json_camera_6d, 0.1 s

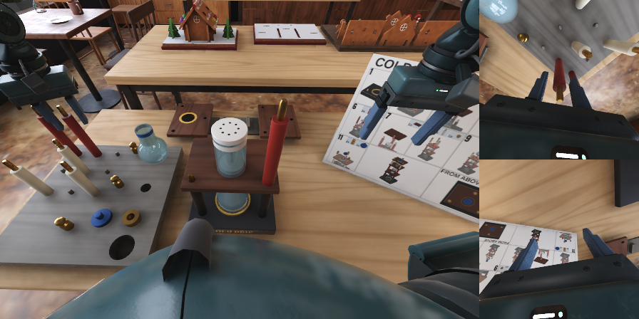R 296 -48 377, -1 66 75, -99 -12 9, 88. L -418 -94 481, -1 65 76, -87 37 -34, 42. Base. Head -11 49. Camera 1175, 0 -65 -76
{"right": {"position": [0.296, -0.048, 0.377], "rotation": [-0.153, 0.742, -0.653, -0.988, -0.122, 0.093], "gripper": 0.088}, "left": {"position": [-0.418, -0.094, 0.481], "rotation": [0.499, 0.661, -0.560, -0.867, 0.370, -0.335], "gripper": 0.042}, "base": [0.000, 0.000, 0.000], "head": [-0.190, 0.858]}

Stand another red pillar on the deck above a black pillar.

{"right": {"position": [0.296, -0.048, 0.377], "rotation": [-0.152, 0.742, -0.653, -0.988, -0.122, 0.093], "gripper": 0.088}, "left": {"position": [-0.418, -0.095, 0.481], "rotation": [0.499, 0.661, -0.560, -0.866, 0.370, -0.335], "gripper": 0.017}, "base": [0.000, 0.000, 0.000], "head": [-0.190, 0.858]}
